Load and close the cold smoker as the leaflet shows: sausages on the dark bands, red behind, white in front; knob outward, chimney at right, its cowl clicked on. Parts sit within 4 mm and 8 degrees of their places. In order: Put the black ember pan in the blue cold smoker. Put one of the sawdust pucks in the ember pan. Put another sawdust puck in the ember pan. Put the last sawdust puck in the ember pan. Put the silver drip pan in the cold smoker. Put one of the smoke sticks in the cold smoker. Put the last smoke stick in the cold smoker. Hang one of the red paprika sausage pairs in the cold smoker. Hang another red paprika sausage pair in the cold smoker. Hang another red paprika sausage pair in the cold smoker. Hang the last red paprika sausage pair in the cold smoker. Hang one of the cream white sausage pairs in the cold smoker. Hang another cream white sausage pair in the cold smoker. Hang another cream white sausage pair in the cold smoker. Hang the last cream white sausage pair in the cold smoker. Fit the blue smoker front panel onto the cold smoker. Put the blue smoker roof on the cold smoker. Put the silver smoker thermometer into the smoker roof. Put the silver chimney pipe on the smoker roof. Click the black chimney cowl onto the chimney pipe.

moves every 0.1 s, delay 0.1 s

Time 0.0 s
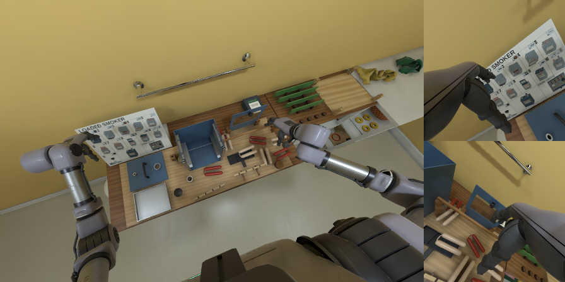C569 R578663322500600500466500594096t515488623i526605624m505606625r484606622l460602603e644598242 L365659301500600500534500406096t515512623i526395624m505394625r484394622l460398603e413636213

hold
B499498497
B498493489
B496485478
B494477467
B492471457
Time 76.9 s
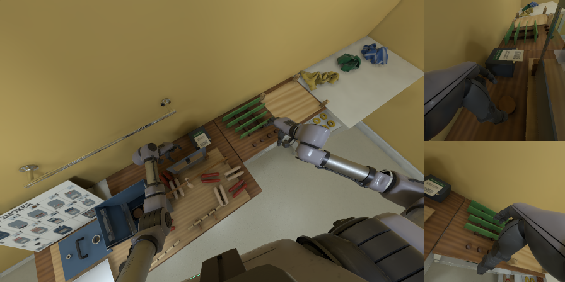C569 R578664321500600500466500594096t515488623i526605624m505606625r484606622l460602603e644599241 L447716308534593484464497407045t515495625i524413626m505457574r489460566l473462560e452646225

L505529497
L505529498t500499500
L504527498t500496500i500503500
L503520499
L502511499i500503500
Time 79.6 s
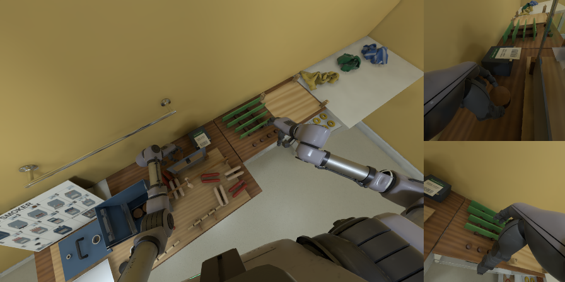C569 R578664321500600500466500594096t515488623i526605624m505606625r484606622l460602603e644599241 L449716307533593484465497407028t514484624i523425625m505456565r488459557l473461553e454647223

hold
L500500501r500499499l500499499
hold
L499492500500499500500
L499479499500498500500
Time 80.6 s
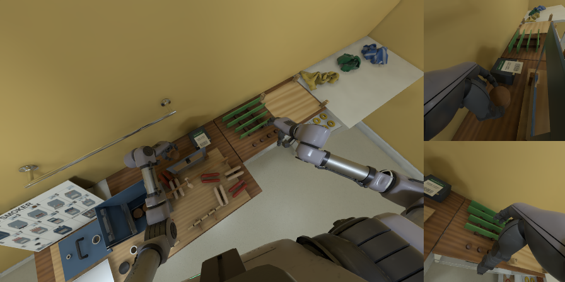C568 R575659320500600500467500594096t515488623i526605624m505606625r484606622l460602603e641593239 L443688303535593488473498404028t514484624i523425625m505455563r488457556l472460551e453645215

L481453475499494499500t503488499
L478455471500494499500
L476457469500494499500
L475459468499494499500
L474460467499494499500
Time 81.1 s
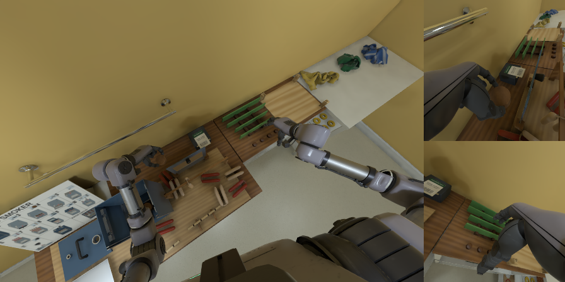C569 R578664321500600500466500594096t515488623i526605624m505606625r484606622l460602603e644599241 L436669288536593492485498401028t515484625i523425625m505455563r488457556l472460551e447653202

L476464469499494499500
L478468471500495499500
L484475478500496499500
L489482485
L495490492
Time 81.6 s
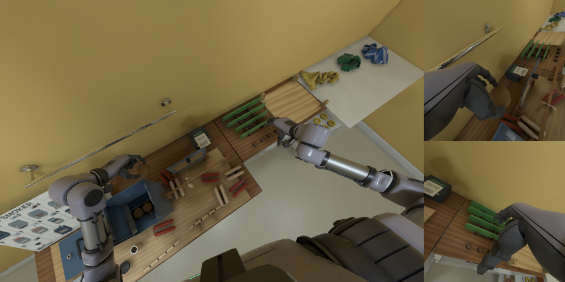C569 R578664321500600500466500594096t515488623i526605624m505606625r484606622l460602603e644599241 L425652274537593495494498400028t515484625i523425625m505455563r488457556l472460551e415643180

hold
L500500500500499500500
hold
L500500500500500500500
hold
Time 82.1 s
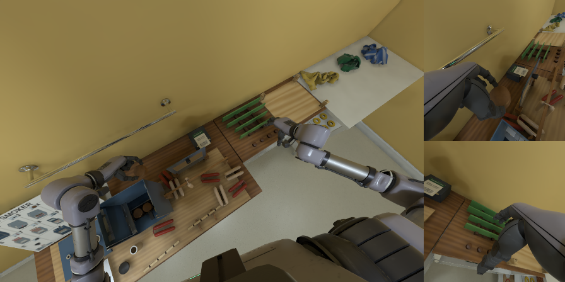C569 R578664321500600500466500594096t515488623i526605624m505606625r484606622l460602603e644599241 L424651273537593496495497400028t515484625i523425625m505455563r488457556l472460551e413641178

hold
B495499504
B483498515
B468496529
B455494540
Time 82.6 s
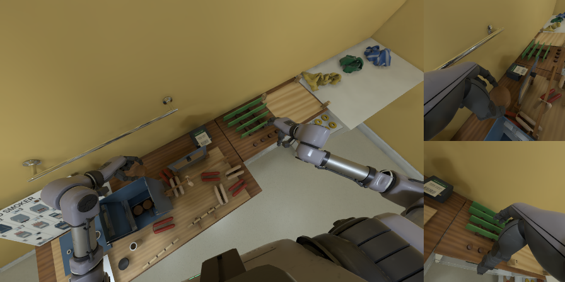C568 R576659321500600500464500593096t515488623i526605624m505606625r484606622l460602603e644594243 L423646270538593496497497400028t515484625i523425625m505455563r488457556l472460551e414637174

B447492547
B446492549
B451493544
B463495533
B478497520
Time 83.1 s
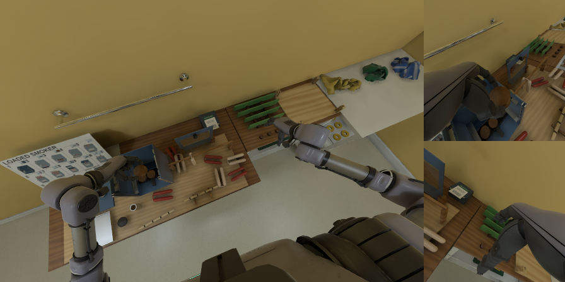C569 R578660322500600500466500594096t515488623i526605624m505606625r484606622l460602603e644595243 L425647273538593496495497400028t515484625i523425625m505455563r488457556l472460551e413637182

hold
hold
hold
Lt501488498
hold
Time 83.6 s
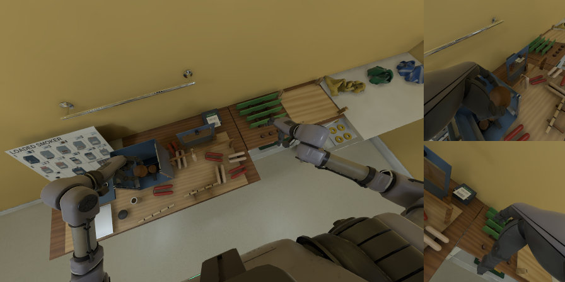C569 R575661322500600500466500594096t515488623i526605624m505606625r484606622l460602603e642595242 L422648273537593496495497400028t515484625i523425625m505455563r488457556l472460551e411638178

hold
L501513497500497500500
L502527494500493500500
L505541491500489500500
L505548491500486500500
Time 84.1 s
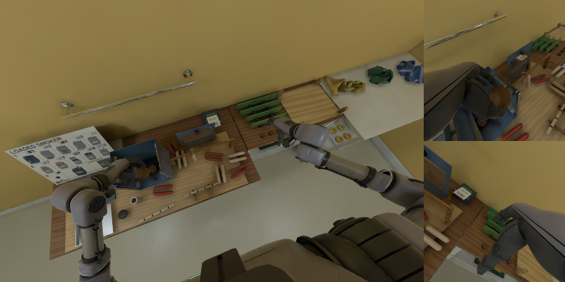C569 R578662321500600500467500594096t515488623i526605624m505606625r484606622l460602603e643597240 L424657273538593498500497400028t515484624i523425625m505455563r488457556l472460551e415642177

L505553490500485500500
L505554489500485501500
L504555488500485501500
L505555489500485501500
L505551490500486501500
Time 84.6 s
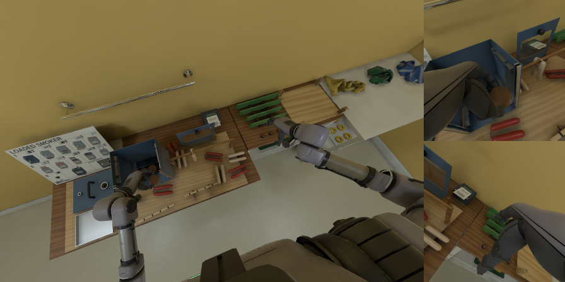C569 R577662321500600500467500594096t515488623i526605624m505606625r484606622l460602603e643597240 L426688268537593509530497405028t515484624i523425625m505455563r488457556l472460551e445650165

L505545491500488500500
L503534493500491500500
L501523495500493501500
L501512498
hold
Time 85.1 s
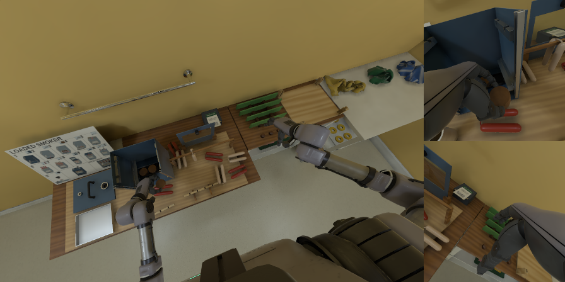C569 R577662321500600500467500594096t515488623i526605624m505606625r484606622l460602603e643597240 L428704265535593514544497410028t515484624i523425625m505455563r488457556l472460551e456650163

hold
hold
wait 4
L496506512500500501500
L492513524499500503500
L489517533499500504500
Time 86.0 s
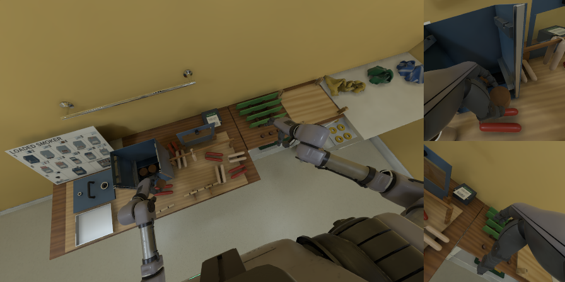C569 R577662321500600500467500594096t515488623i526605624m505606625r484606622l460602603e643597240 L426707268534593514544497410028t515484624i523425625m505455563r488457556l472460551e457652169

L489518533499500505500
L488519534498500505500
L489518535498500505500
L492513531499500504500
L495508525
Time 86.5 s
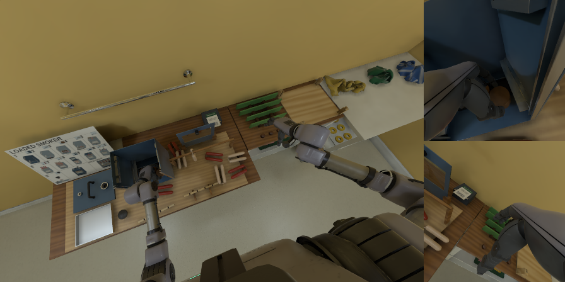C569 R577662321500600500467500594096t515488623i526605624m505606625r484606622l460602603e643597240 L421715284527596511544498410028t515484624i523425625m505455563r488457556l472460551e455654186

L497506519
L498507515500499501500
L500508508
L501508502
L500505499
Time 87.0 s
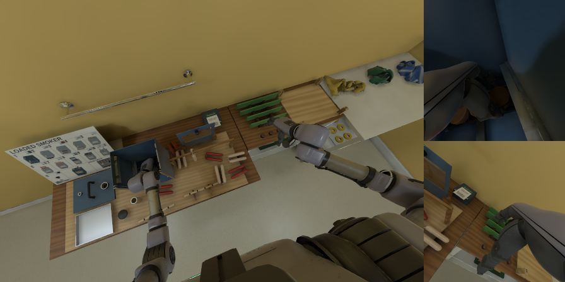C569 R577662321500600500467500594096t515488623i526605624m505606625r484606622l460602603e643597240 L419720294525596511544499410028t515484624i523425625m505455563r488457556l472460551e455653197

hold
hold
R495496505506500502500 L500501500t501494499i499506499
R489492510512500504500 Lt501500500i500501500
R483489514517500506500 Lt500501500i500499500
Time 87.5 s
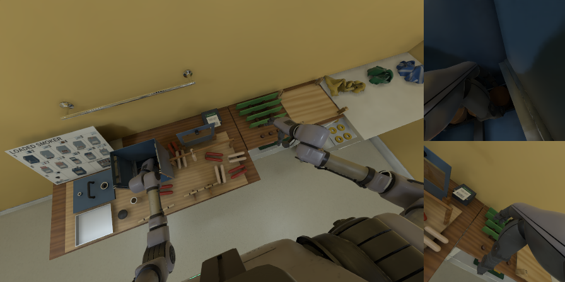C569 R577662322499600503467496594096t515488623i526605624m505606625r484606622l460602603e642600239 L420721294525596511544499410029t515484624i523425625m505455563r488457556l472460551e455653198

R481487518521500508500
R479486520523500509500 Lt500501500i500499500
R479486520524500509500 L500498500i500499500
R480487519523500508500 L498489500t500504500i500496500
R482489517521500507500 L498479497
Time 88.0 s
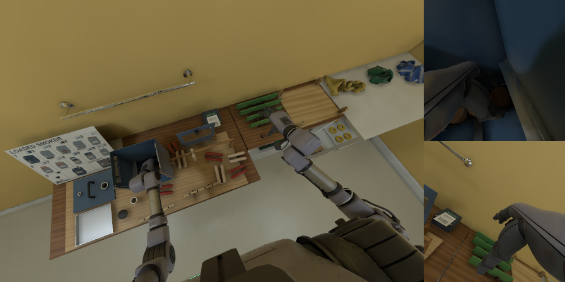C569 R565653334484589543471454584096t515488623i526605624m505606625r484606622l460602603e619633223 L419721294525596511545499410032t515486624i523423626m505455563r488457556l472460551e455653197

R486492513515500505500 L501475486t500502500m500501505r500502504l500501503
R491495509510500504500 L507478473m500502507r500503506l501502505
R496497505506500502500 L513481461i500499500m500501507r500502507l501502506
L515484456m500500506r500501506l500501505
L515486455r500500504
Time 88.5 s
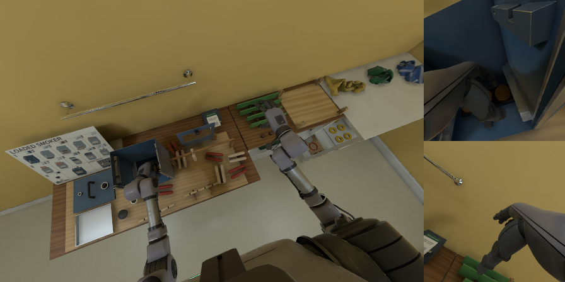C569 R560649340479576561474436572096t515488623i526605624m505606625r484606622l460602603e609640220 L422709281524596511545499411036t515489624i524419626m505457571r489460562l473462557e459653180

L514488459l500500502
L511490468
L507494478m500500501r500500501
L503497489
hold
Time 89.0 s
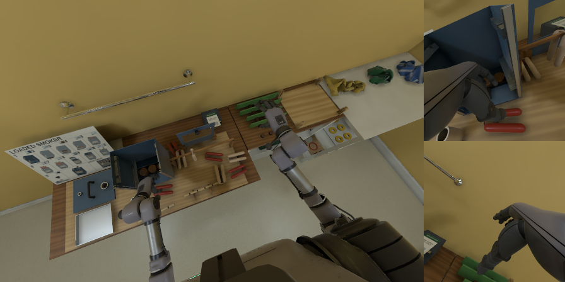C569 R560649340479576561474436572096t515488623i526605624m505606625r484606622l460602603e609640220 L428703264524596511545499411036t515489624i524419626m505457574r489460566l473462559e464650165

hold
hold
hold
B500504503
B499510509
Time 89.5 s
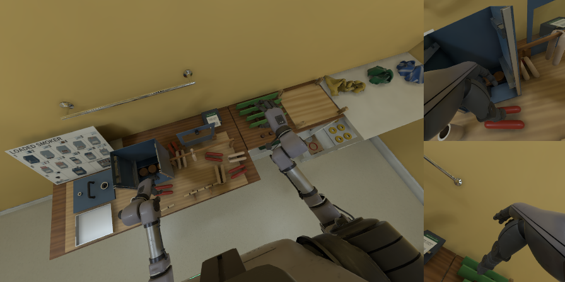C569 R559649340478576561474436572096t515488623i526605624m505606625r484606622l460602603e609640220 L428703263525596511545499411036t515489624i524419626m505457574r489460566l473462559e463650164

B498517516
B497524523
B497531530
B496538536
B494544541
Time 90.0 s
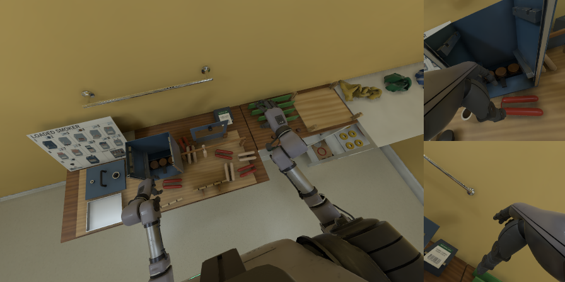C569 R548646335477576560472435571096t515488623i526605624m505606625r484606622l460602603e601637217 L419700255524596512547499412036t515489624i524419626m505457574r489460566l473462559e457647157

B493550547
B492554552
B491559556
B491562559
R500500499 B490567564
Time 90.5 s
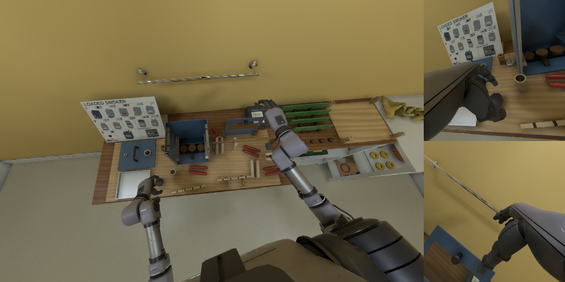C569 R548648345476576560471436571096t515488623i526605624m505606625r484606622l460602603e603639228 L420702262524596512549499413036t515489624i524419626m505457574r489460566l473462559e460648165

B489568566
B489570567
B488572569
B488572569
B489572569
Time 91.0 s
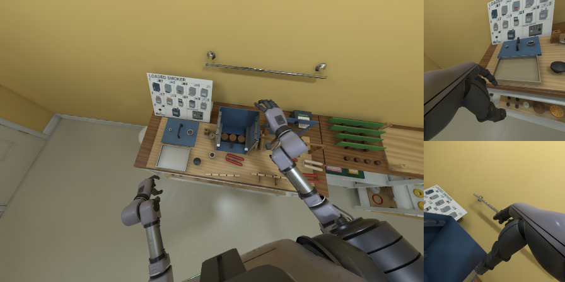C569 R541643340475576560471436571096t515488623i526605624m505606625r484606622l460602603e597634223 L414697256524596513549499413036t515489624i524419626m505457574r489460566l473462559e455644159

B489571567
B489569566
B489567564
B490563561
B491560558
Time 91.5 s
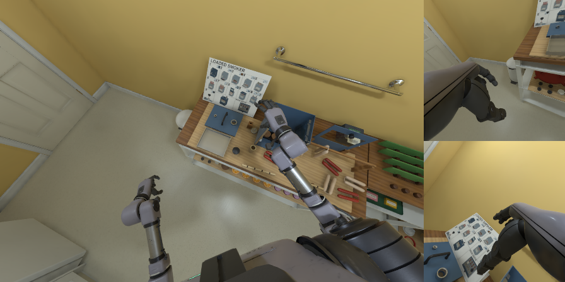C568 R548649341475576559470436570096t515488623i526605624m505606625r484606622l460602603e606640225 L422703256524596513550499414036t515489624i524419626m505457574r489460566l473462559e464650160

B492557554
B493552549
B494547545
B495540539
B496535534
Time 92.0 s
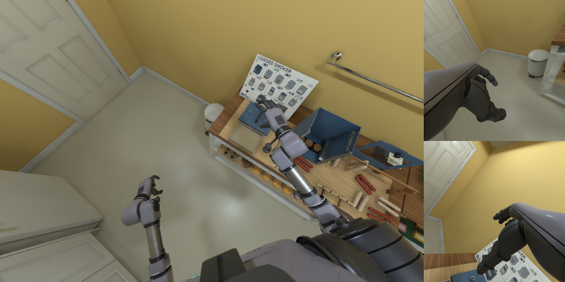C569 R550649340477576560473436571096t515488623i526605624m505606625r484606622l460602603e603640222 L421703260525596512547499412036t515489624i524419626m505457574r489460566l473462559e459650162

B496528527
B497522520
B498515514
B500508507
hold
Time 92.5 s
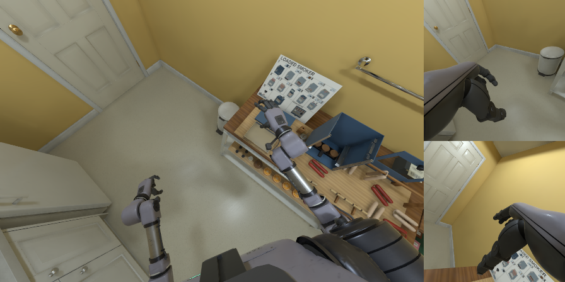C568 R558647343478576561474436572096t515488623i526605624m505606625r484606622l460602603e609638224 L427701266525596511545499411036t515489624i524419626m505457574r489460566l473462559e464648168

hold
hold
hold
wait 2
Rr501489501l501498501
Rr504458494l505476507
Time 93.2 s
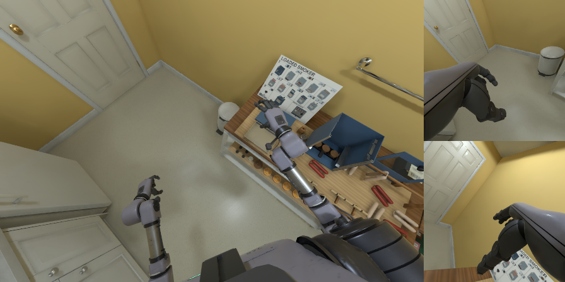C568 R559647343478576561474436572096t515488623i526605624m505606625r484606622l460602603e609638224 L428701266525596511545499411036t515489624i524419626m505457574r489460566l473462559e464648168

Rr505438467l511447495
Rr503452448l512441467
Rr501481459l507465454
Rr500497479l501492468
Rr500500492l499502486
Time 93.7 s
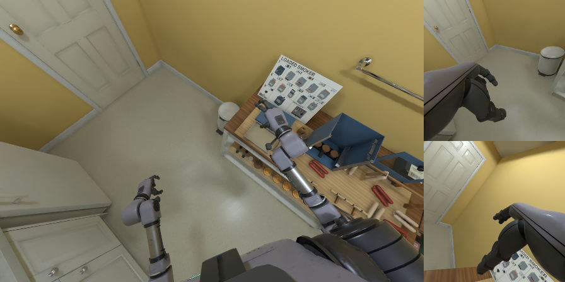C568 R559647343478576561474435572096t515488623i526605624m505606625r489540574l474536575e609638224 L428701266525596511545499411036t515489624i524419626m505457574r489460566l473462559e464648168

Rl500501494
R501505499500502500500t500504501i500497501m500496500
R502512497500506500500t500507501i499493501m500493500
R503519494500510500500t500509501i499490501m500490500
R504524493500512500500t500510500i499490500m500490500
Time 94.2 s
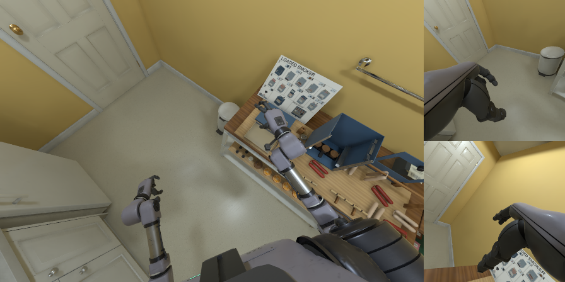C568 R560650343482576562479435573091t515493624i525599626m505601625r489540566l473538560e603641220 L428701266525596511545499411036t515489624i524419626m505457574r489460566l473462559e464648168

R504524494500512500500t500510500i499491500m500489500
R504524494500512500500t500510500i499491500m500489500
R503523494500511500500t500510500i499490500m500489500
R504524494500512500500t500511500i499490500m500490500
R505527493500513500500t500511500i499490500m500490500
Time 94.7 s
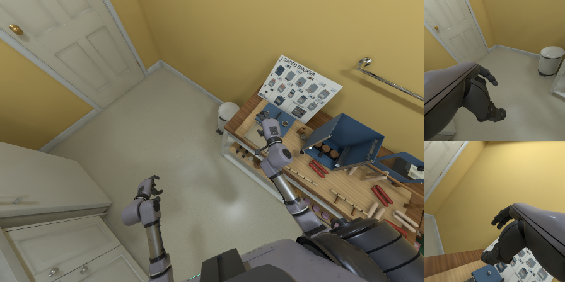C568 R562663339496576564495436576058t515509624i524583626m505583625r489540566l473538560e593645214 L428701266525596511545499411036t515489624i524419626m505457574r489460566l473462559e464648168

R505531492500515500500t500510500i499490500m500490500
R506537491500519500500t500510500i499489500m500489500
R506543490500522500500t500509500i499493500m500489500
R507546489500523500500t500509500i499494500m500495500
R508547488500524500500t500503500i500495500m500496500
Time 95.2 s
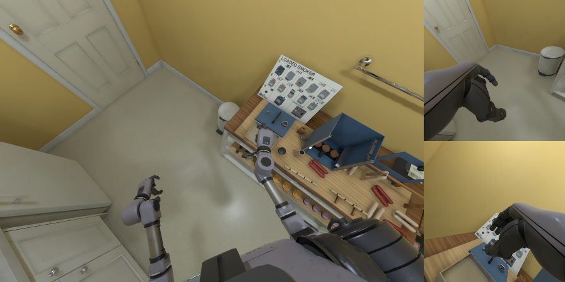C568 R566682334518576562521436573027t515525624i522568626m505566625r489540566l473538560e579648212 L428701266525596511545499411036t515489624i524419626m505457574r489460566l473462559e464648168

R507544489500522500500t500503500
R506541490500521500500t500505499i500495499m500496499r500500499l500500499
R505534492500517500500t500501500i500500499m500499500r500500499l500499500
R503524495500512500500t499500500i500501500m500501500r500500501
R503514497499507500500t500499500r500500501
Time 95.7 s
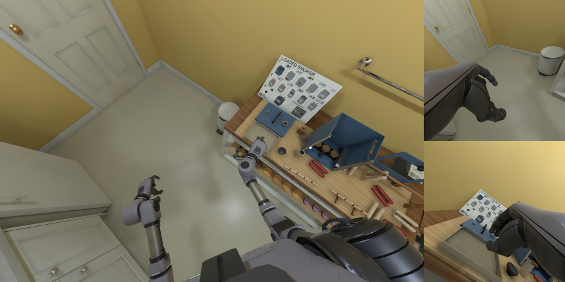C568 R570704329539576552546435560017t515530624i522563625m505563625r489540566l473537559e566651220 L427701266525596511545499411036t515489624i524419626m505457574r489460566l473462559e464648168

Rl500501500
R500501499499501500500
R500500500
hold
hold
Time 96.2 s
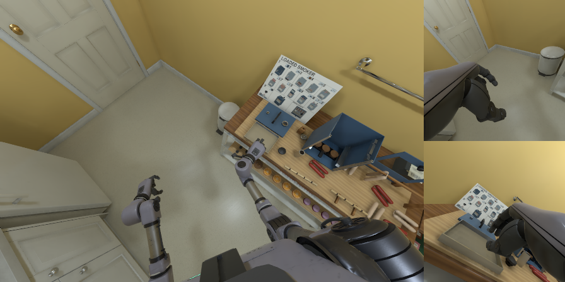C568 R571706328541576550549435558019t515530624i522564626m505564625r489540567l473538560e565651221 L428701266525596511545499411036t515489624i524419626m505457574r489460566l473462559e464648168

hold
R502513503
R504527507
R505533510
R506532510500501500500t500501500i500498500m500498500
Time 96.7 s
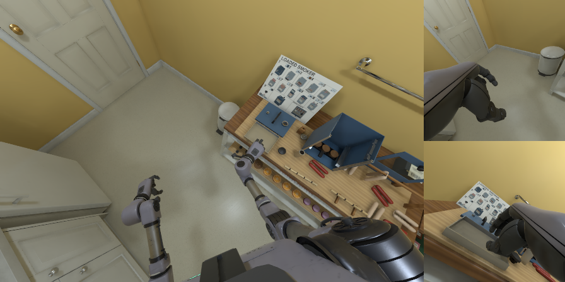C568 R572713330542576550549435558019t515530624i522564626m505564625r489540567l473538560e565651225 L428701266525596511545499411036t515489624i524419626m505457574r489460566l473462559e464648168

R505528507t500502500m500499500r500500499
R504522506t501509498i500494498m500496498r500500498l500500498
R503513503t500501500i500499500m500499500r500500499l500499500
Rt500504499i500497499m500497499l500499500
Rt500506498i500496499m500496499r500500498l500500498
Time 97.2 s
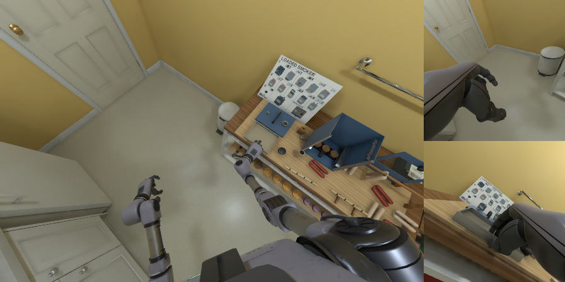C568 R574725333542576550549435558010t516536623i522561625m505561625r489540565l473537559e563651239 L428701266525596511545499411036t515489624i524419626m505457574r489460566l473462559e464648168

Rt499495502i500502501m500501501r500500501l500500501
Rt499493502i500504501l500500501
Rt499492503
Rt500494501i500496500m500497500
Rt500495501m500495500
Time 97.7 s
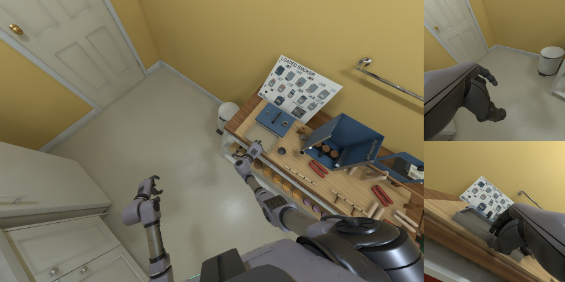C568 R574724333542576550549435558010t515536623i522561625m505561625r489540566l473537559e563651239 L428701266525596511545499411036t515489624i524419626m505457574r489460566l473462559e464648168

Ri500495500m500495500
Ri499494500m500495500
Ri499495500m500495500
Ri500497500m500494500
Rt501510497i499493497m500494497r500500499l500500499
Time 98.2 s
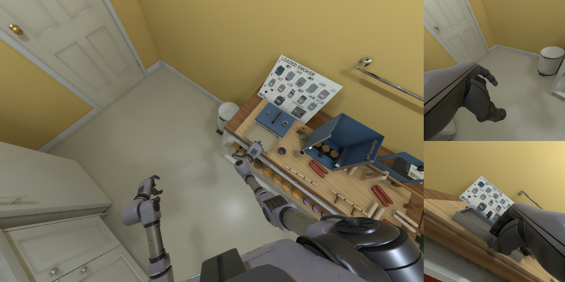C568 R574724333542576550549435558004t515535623i521555626m505554626r489540566l473537559e563651239 L428701266525596511545499411036t515489624i524419626m505457574r489460566l473462559e464648168

Rt503524490i499486493m500489492r500500497l500500498
Rt504534482i498481490m500485489l500500497
Rt504531484m500484490r500500497
Ri498480491m500483490r500500497l500500498
Rr500500497l500500498
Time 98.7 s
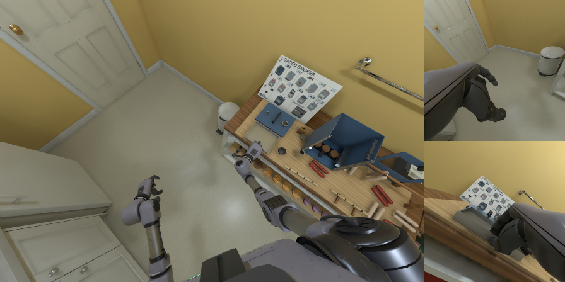C568 R574725333542576549550436558000t515540622i521554625m505553625r489540562l473537556e563651239 L428701266525596511545499411036t515489624i524419626m505457574r489460566l473462559e464648168

R500498500r500500497l500500498
R500494500
R500490500r500501497l500501498
R500488500
R500483499501500499500
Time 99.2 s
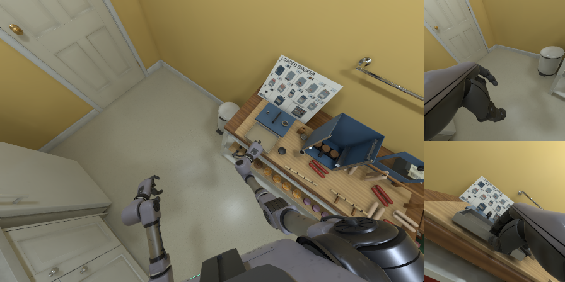C568 R574722333542577549550436558000t515540622i521554625m505553625r488541557l473538553e564651236 L428701266525596511545499411036t515489624i524419626m505457574r489460566l473462559e464648168

R500477498t505530484r500501499l500501498
R500473494501499499500
R499471488
R499471478501496499500i498480490m500483489r500501499l500501499
R499472465501493499500
